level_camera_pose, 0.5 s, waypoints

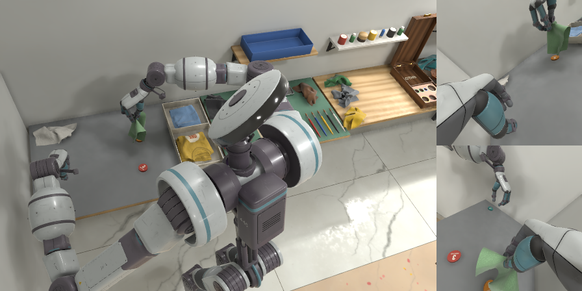R -253 1326 1170, -1 100 0, -93 -1 -36, 0, tips 21 49 154, 29 65 155, 4 59 154. L -507 1389 895, -1 100 8, 21 8 -97, 31, tips 21 -33 153, 30 -84 154, 6 -84 154. Base. Camera 1531, 8 78 61, 99 -10 0
R437832542499600500407499464000t500500500i500500500m500500500 L373847474499600508521508403031t500500500i500500500m500500500 B500500500

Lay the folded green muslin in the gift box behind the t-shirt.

R475832576499600500406499467000t504536484i499476489m503491495 Lt500501500
